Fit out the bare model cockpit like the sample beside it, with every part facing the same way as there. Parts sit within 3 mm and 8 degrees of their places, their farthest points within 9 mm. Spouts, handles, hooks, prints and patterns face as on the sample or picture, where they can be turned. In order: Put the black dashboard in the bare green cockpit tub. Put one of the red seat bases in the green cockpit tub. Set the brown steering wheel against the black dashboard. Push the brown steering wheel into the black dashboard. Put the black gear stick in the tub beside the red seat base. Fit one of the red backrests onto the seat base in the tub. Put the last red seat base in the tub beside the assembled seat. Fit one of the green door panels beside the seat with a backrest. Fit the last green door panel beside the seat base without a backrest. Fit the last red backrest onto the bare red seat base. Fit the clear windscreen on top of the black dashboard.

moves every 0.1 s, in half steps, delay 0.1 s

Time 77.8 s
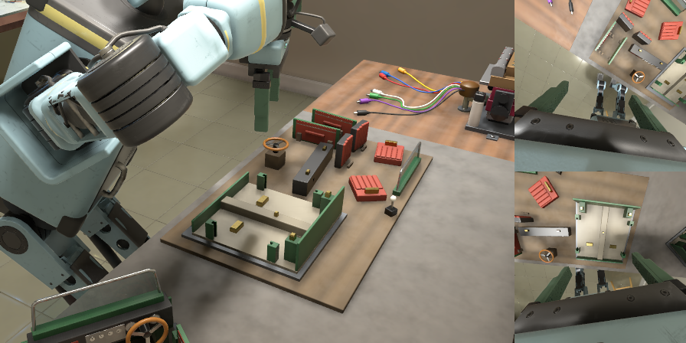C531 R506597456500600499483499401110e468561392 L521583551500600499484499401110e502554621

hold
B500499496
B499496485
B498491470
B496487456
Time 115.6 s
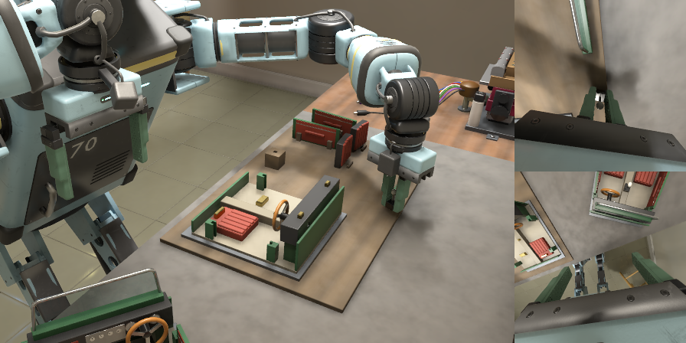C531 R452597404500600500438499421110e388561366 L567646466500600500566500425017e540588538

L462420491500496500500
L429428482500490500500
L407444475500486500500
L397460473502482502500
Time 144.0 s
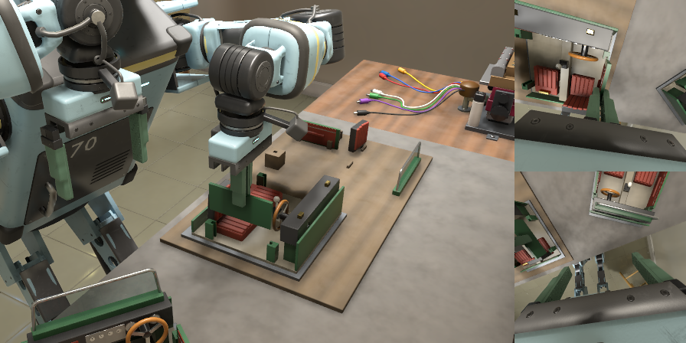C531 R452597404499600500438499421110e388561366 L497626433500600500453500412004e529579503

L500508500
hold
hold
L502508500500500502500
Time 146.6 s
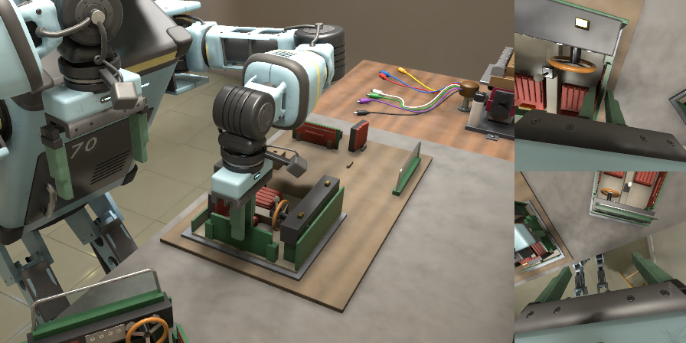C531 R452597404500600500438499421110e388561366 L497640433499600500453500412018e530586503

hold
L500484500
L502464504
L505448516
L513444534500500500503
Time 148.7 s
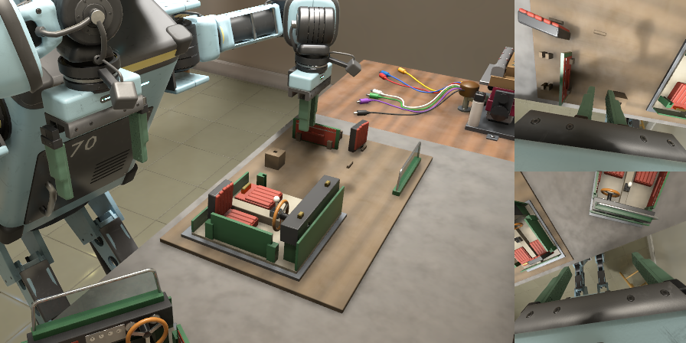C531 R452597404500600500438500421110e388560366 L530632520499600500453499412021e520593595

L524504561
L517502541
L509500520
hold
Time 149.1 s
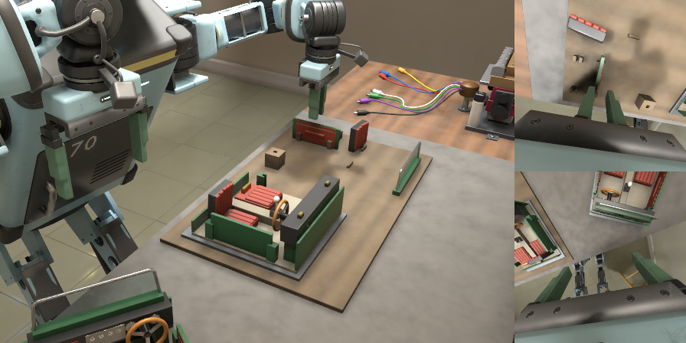C531 R452597404500600500438500421110e388560366 L536633535499600500453500412021e509594605

hold
hold
L500512498
L502524500e498508504
L502534500e496508506
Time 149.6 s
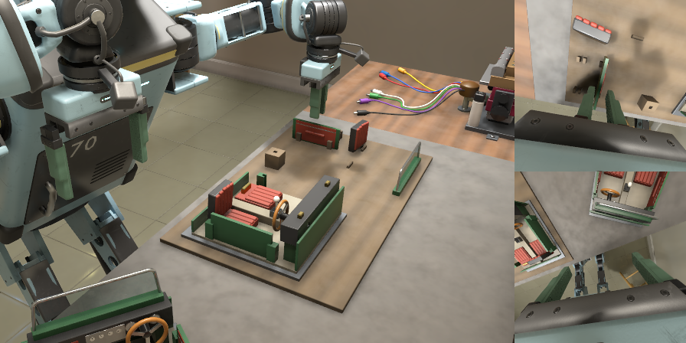C531 R452597404500600500438499421110e388560366 L536634536500600500453500412021e509595606

L502538500e494506506
L502532498e496502506
L500524500e496502506
L500512500e498502502
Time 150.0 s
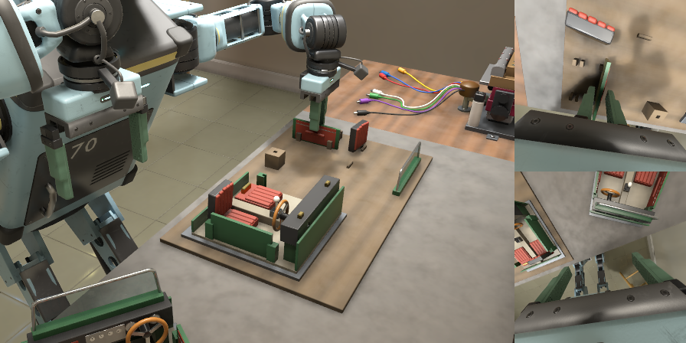C531 R452597404500600500438499421110e388561366 L537641536500600500453500412021e508596606

Le498504502
hold
L500500500500500498479
hold
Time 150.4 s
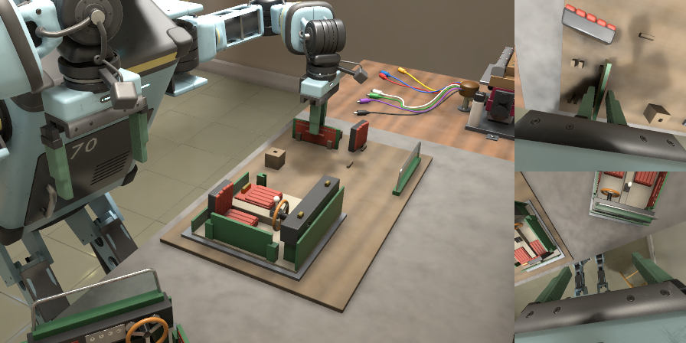C531 R452597404500600500438499421110e388561366 L537643536500600500453500412021e508596606

hold
hold
hold
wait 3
L500484500
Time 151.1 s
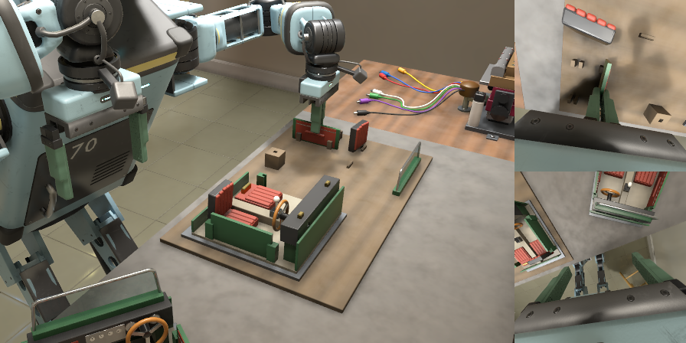C531 R452597404500600500438499421110e388561366 L537643536500600500453501412004e508596607

L500466498
L496446492
L493436480
L484448443
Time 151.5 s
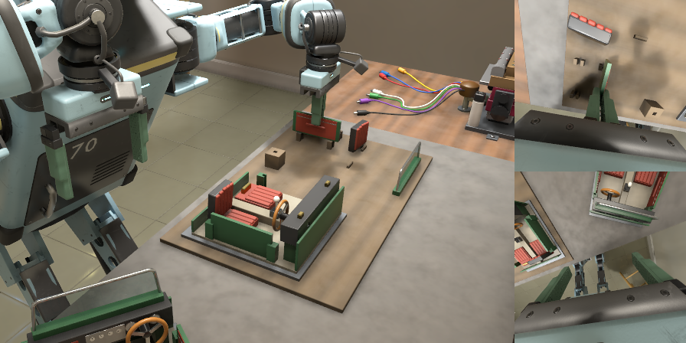C531 R452597404500600500438499421110e388561366 L536636535500600500453500412004e509596606

L473470407e570476430
Re498492502 L467484391e575470414
L467492389e569474406
L467494391e561474398
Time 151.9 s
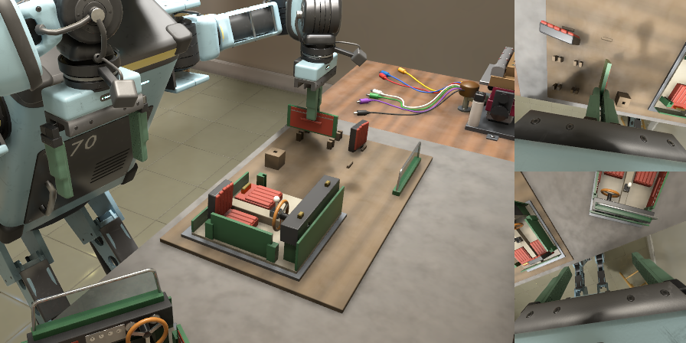C531 R452597404500600499438499421110e388560366 L531628517501600500453501412004e523591591

L467492391
L467492389
L467494391
L471498401
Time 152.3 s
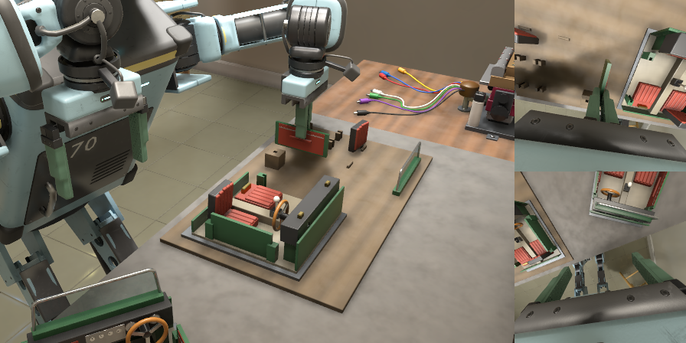C531 R452597404500600500438499421110e388560367 L524626493500600501453501412004e535586567

L475502417e513484412
L484512445
L493518474
L498514492
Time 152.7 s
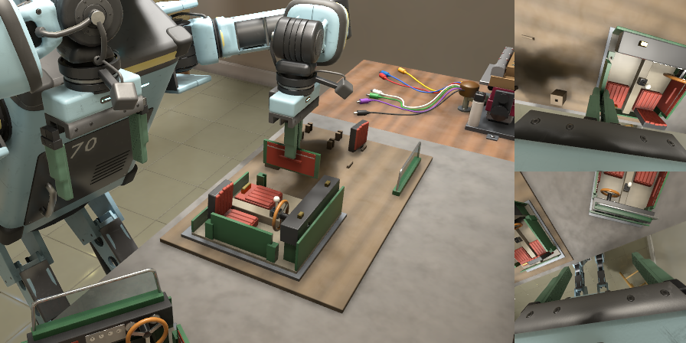C531 R452597404499600500438499421110e388560367 L519627475500600500453501412004e539583548

hold
hold
L500500500
L500502500
L500510498
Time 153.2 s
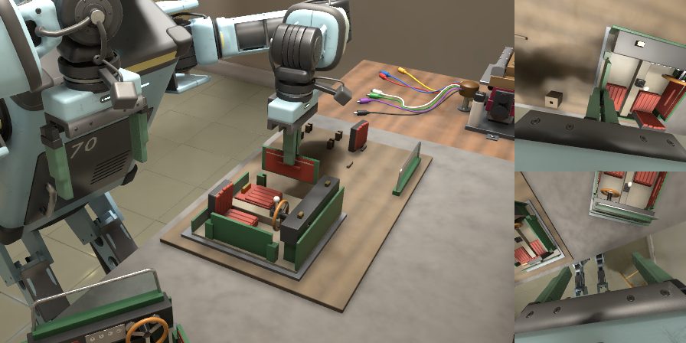C531 R452597404500600500438499421110e388560367 L519629474500600500453500412004e539584547

L502516498
L502520498
L500520498
L500512500
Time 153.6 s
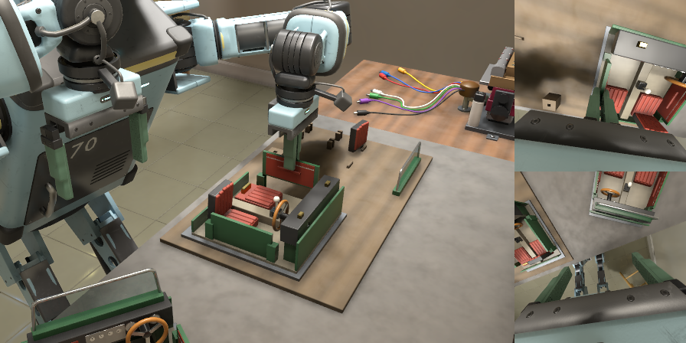C531 R452597404500600500438499421110e388560367 L519632473500600500453500412004e539585547

hold
hold
L500512500
L500520500
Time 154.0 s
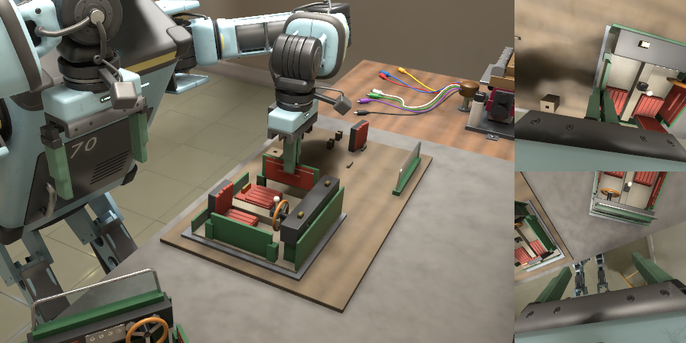C531 R452597404500600500438499421110e388560367 L519633473500600500453500412004e539586547

L500524500
L500528500500500502500
L500530500
L500530500
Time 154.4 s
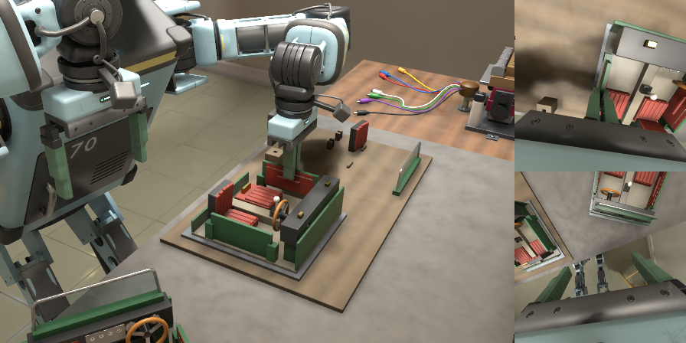C531 R452597404500600500438499421110e388560367 L519637473500600500453500412004e539588547

L500528500
L500526500
L500520500
hold
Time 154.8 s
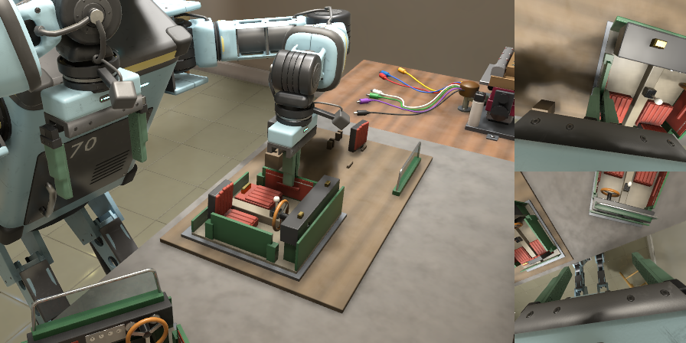C531 R452597404500600500438499421110e388560367 L519640473500600500453500412004e540590547

hold
L500512500
L500504500500500500514
L500502500
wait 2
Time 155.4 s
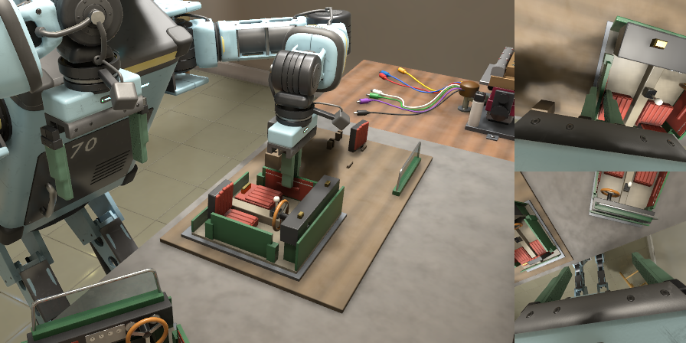C531 R452597404499600500438499421110e388560367 L519640473500600500453500412018e540590547

hold
hold
L500484500
L502464502
L510448514500498500500e496470516
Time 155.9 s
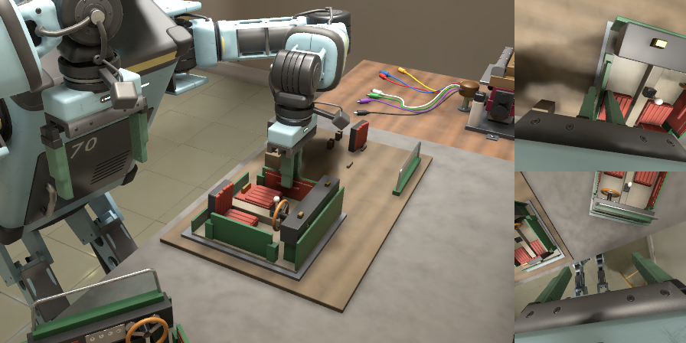C531 R452597404500600500438499421110e388560367 L519639473500600500453500412018e540589547

L523446533500492500513
L544466561500470500500
L561492584500444502500
L569504596500428500500
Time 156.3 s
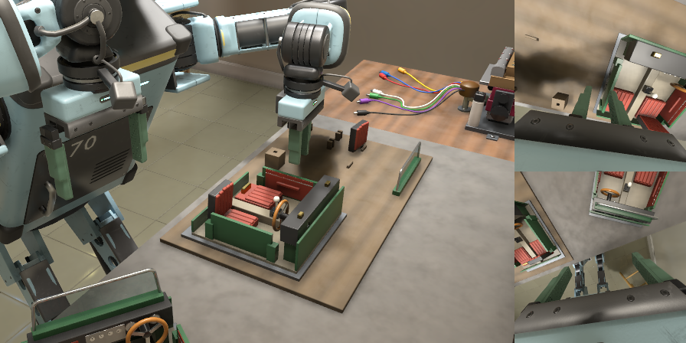C531 R452597404500600500438500421110e387560366 L524629481500600500462500407031e538585556

L571508596500422500500
L569508594500422500500
L571508596502422500500
L571508596502420500500
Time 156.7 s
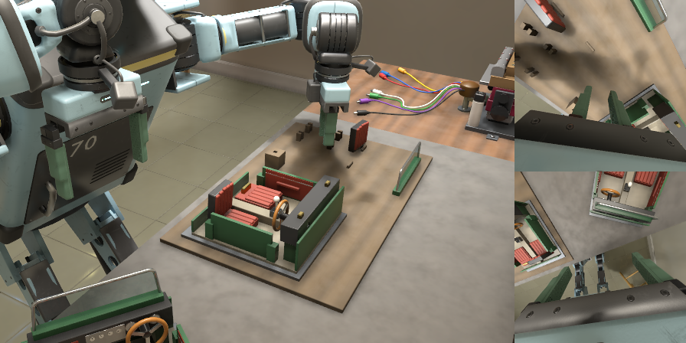C531 R452597404500600500438500421110e387560366 L539630502500600499518499402031e531589577

L569508594500422500500
L563508586500434500500
L554508574500450500500
L540506553500470500500
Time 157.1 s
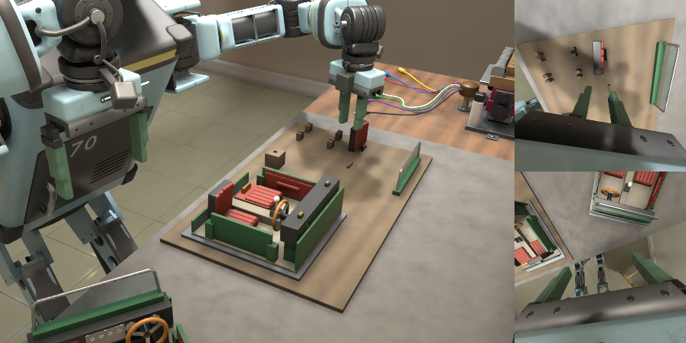C531 R452597404500600500438500421110e387560366 L554632523499600500569500427031e523592591

L527502537502488500500
L513502518
L504500504500500498500
hold
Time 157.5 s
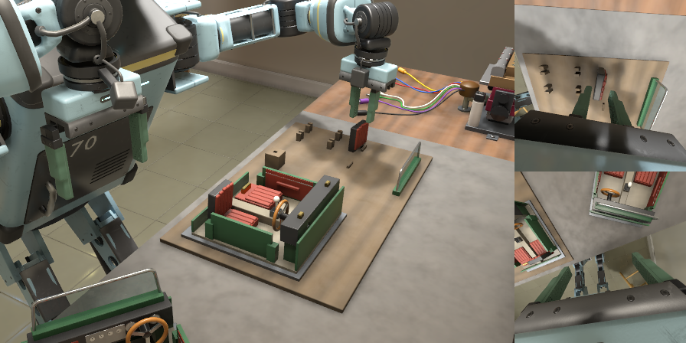C531 R452597404500600500438499421110e387560366 L561633532499600500578501438031e520593595

hold
L500512502500498500500
L500524504500494500500
L500532504500494500500
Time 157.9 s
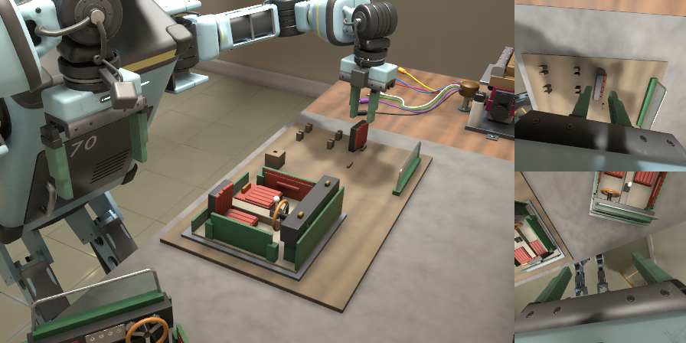C531 R452597404500600500438499421110e387560366 L561634532500600500579500439031e520593595

L500536500500496500500
L500534500
L500524500
L500512500
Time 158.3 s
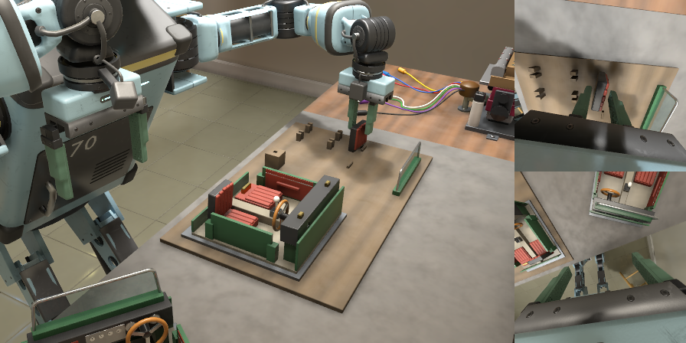C531 R452597404500600500438499421110e387560366 L561641532500600500581500441031e519595596

hold
hold
L500500500500500500469
hold
hold
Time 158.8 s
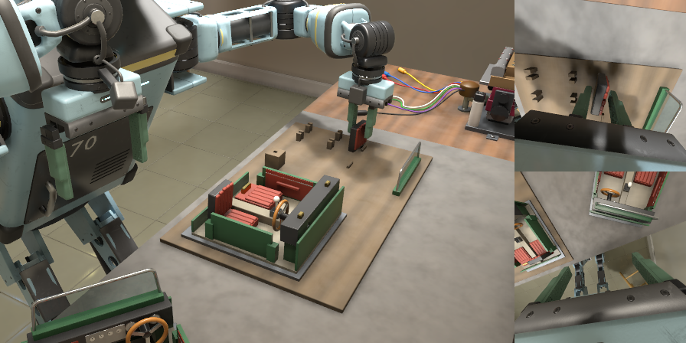C531 R452597404500600500438499421110e387560366 L561643533500600500581500441030e519595596

hold
hold
hold
L500484500
L496468498
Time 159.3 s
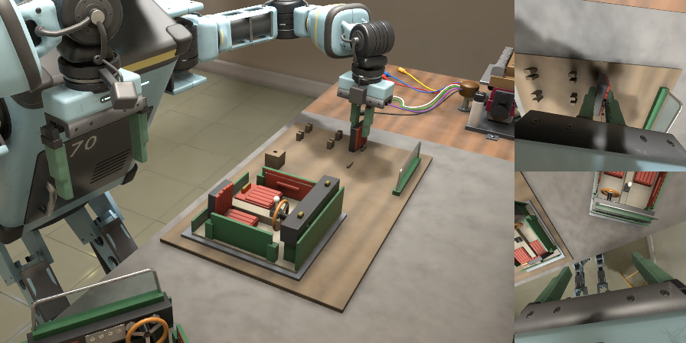C531 R452597404500600500438499421110e387560366 L561643533500600500581500441018e519595596

L481460481
L461460463500498500500
L440466442
L426474430500496500500
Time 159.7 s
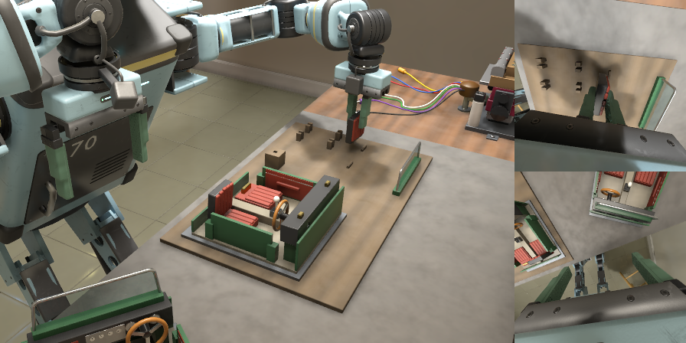C531 R452597404500600500438499421110e387560366 L556635528500600500581500442018e520594595

L420478425502494500500
L418478423500494502500e536486449
L418480423500494502500e538480441
L418478423500494502500e538480431
